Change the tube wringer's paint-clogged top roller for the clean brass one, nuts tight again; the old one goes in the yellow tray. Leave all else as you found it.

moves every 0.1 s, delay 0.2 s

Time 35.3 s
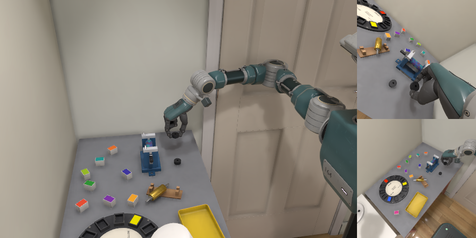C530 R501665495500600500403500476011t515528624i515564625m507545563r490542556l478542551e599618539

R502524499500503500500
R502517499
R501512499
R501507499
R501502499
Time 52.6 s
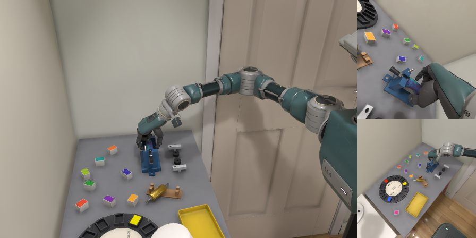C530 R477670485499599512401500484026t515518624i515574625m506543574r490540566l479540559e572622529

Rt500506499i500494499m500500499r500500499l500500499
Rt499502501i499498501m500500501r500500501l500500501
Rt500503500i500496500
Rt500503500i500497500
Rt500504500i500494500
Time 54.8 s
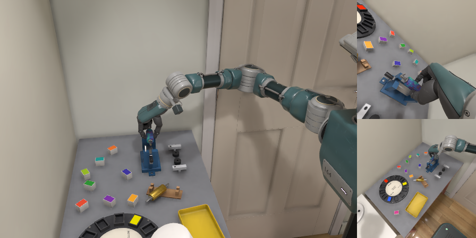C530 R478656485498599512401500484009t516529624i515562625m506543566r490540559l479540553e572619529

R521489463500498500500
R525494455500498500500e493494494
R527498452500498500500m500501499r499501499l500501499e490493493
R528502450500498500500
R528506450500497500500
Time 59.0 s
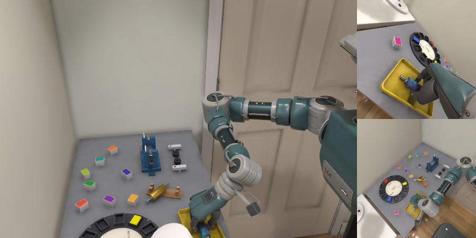C530 R522683404496599512404500470010t515529624i515562625m506545562r490542556l478542551e538631488

hold
Rt501517494i503484494
R502501499t501506499i500494499
Rt500499500i499500500r500499500
R501500499t500499500i499501500
Rt500499500i499502500
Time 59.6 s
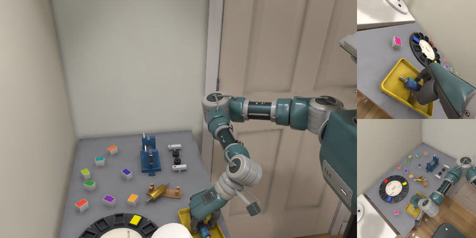C530 R522683404496599511405500470010t515528624i516562625m506545562r490543556l478542551e538631489

R500498500t500499500i499503500
R501496500t500495500i499507500m500500502r500500501l500499501
R501489499t500492499i500511499r500498503l501497503
R501481499t500494500i500508500m500499507r500499506l500499503
R498474502501505501500t500497500m500498508r500499504l501499505
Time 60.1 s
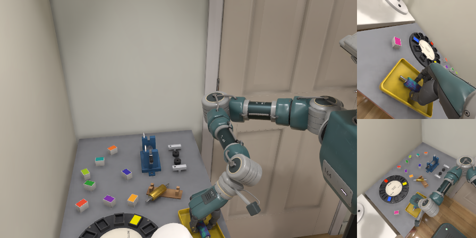C530 R522683404496599511405500470016t515525625i515566626m506545563r490542556l478542551e538630489

R494471506501512502500m500499508r500500503l501499504
R487477512500516502500t500501500m500500505r500500502l501499502
R480485517500518503500m500500503r500500502l500500502e501491504
R476492522501519503500r500500502l500500502e502494506
R476496522501519503500r500500502e502496505
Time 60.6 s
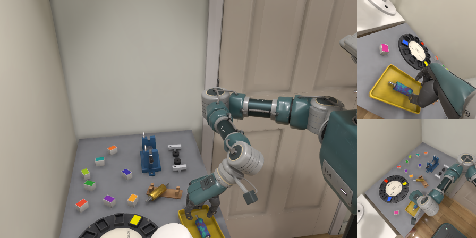C530 R519671406496599512401498484025t515519624i515574626m506544573r490540562l479539557e536625488

R476499521501519503500r500500502
R475498521501519503500r500500502l501500501
R475499522501519503500e501497504
R475498522501519503500e500488503
R476498522501519503500e499484500
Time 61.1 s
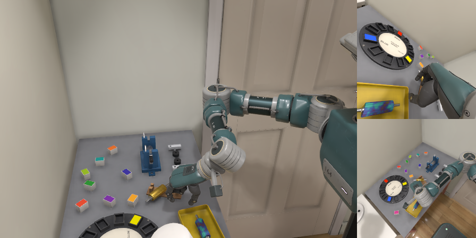C530 R505669418496599515402493518024t515520624i515574626m506543574r490540565l479539559e537624490

R476497521501518503500
R476498521501518503500
R477500520501518503500
R481502517500515503500
R485503513500511502500
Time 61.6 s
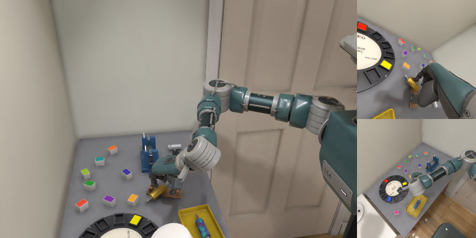C530 R492668430497598517414488549024t515520624i515574626m506543574r490540566l479539559e537619490

R491503508500506501500
R496503503501503501500
R500502500
R501501499
hold
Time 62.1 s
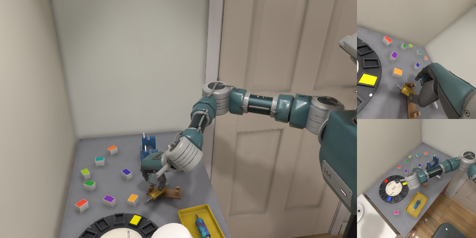C530 R485670436497598518424487563024t515520624i515574626m506543574r490540566l479539559e537621489

hold
hold
R502506500t500503500i500496500
R502513500500499500500i500495499e500495501
R502517500t501511499i501488498m500500498r500500498l500500499e500496500
R501515500t500501500i500498500m500500501r500500501l500500501e500500500
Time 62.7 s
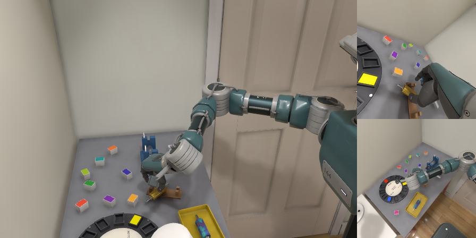C530 R485672436497598518424486563022t515521624i515573626m506543574r490540566l479539559e537621489

R501515500t501508499i501492499m500500499r500500499l500500499e500508499
R501514500t499497501i499505501m500500501r500500501l500500501e500509499
R501513499e500508499
R501511499e500507499
R501505499t500498500i500502500e500502500
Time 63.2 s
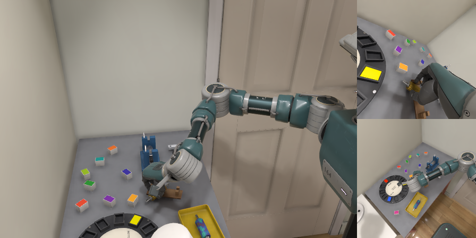C530 R485680437497598518424486563013t515527624i515567625m507543573r490540566l479539559e537622488

hold
hold
hold
Rt500504500i500497500
Rt500506500i500495500
Rt500506500
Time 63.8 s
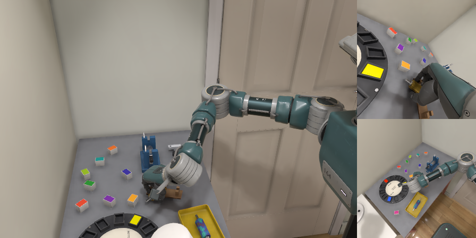C530 R485682437497598518424486563018t515524625i515570625m507543574r490540566l479539560e537623488

Rt500505500i500495500
Rt500501500i500499500
Rt501512496i502488496m500500499r500500499l500500499
Rt503524491i504476491m500500497r500500497l500500497
Rt504533486i506468486l501500497
